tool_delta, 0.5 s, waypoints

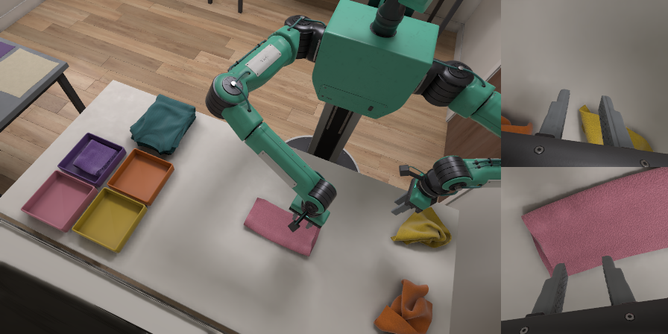R 209 942 343, -4 100 2, -84 -5 55, 40. L 505 867 369, -25 97 -5, 52 18 84, 34. Base. Camera 1049, 3 86 50, 100 -4 0

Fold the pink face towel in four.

R503435545487502483500 L499500500 B500500500
